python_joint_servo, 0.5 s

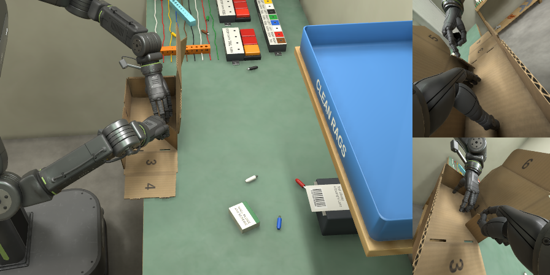R joints 4 35 -5 111 66 -62 -36, 478 -202 921, 19 22 -96, 62 73 29, 0, tips 28 66 79, 25 91 102, 5 34 54, -8 31 50, -18 32 46. L joints 53 21 -73 83 75 -53 -32, 490 -39 873, 1 -3 -100, -13 99 -3, 81, tips 13 11 103, 18 -89 104, 3 -90 105, -11 -90 102, -23 -88 86. Torso joints 788. Base. Camera 454 -1079 1835, 13 68 -72, 98 -18 0
right.servo_j([0.066, 0.607, -0.094, 1.932, 1.160, -1.081, -0.623])
right.gripper.move(0.000)
right.move_thumb(0.028, 0.066, 0.079)
right.move_index(0.025, 0.091, 0.102)
right.move_middle(0.005, 0.034, 0.054)
right.move_ring(-0.008, 0.031, 0.050)
right.move_little(-0.018, 0.032, 0.046)
left.servo_j([0.920, 0.372, -1.274, 1.452, 1.306, -0.920, -0.556])
left.gripper.move(0.081)
left.move_thumb(0.013, 0.011, 0.103)
left.move_index(0.018, -0.089, 0.104)
left.move_middle(0.003, -0.090, 0.105)
left.move_ring(-0.011, -0.090, 0.102)
left.move_little(-0.023, -0.088, 0.086)
torso.move(0.788)
base.move(0.000, 0.000, 0.000)

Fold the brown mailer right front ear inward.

right.servo_j([-0.279, 0.715, 0.287, 2.096, 1.387, -1.107, -0.709])
right.move_thumb(0.028, 0.066, 0.080)
right.move_index(0.024, 0.092, 0.102)
right.move_ring(-0.008, 0.032, 0.050)
right.move_little(-0.018, 0.031, 0.046)
left.servo_j([0.912, 0.369, -1.276, 1.438, 1.308, -0.913, -0.568])
left.gripper.move(0.073)
left.move_thumb(0.014, 0.007, 0.103)
left.move_index(0.018, -0.090, 0.104)
left.move_middle(0.003, -0.087, 0.106)
left.move_little(-0.023, -0.087, 0.086)
torso.move(0.787)
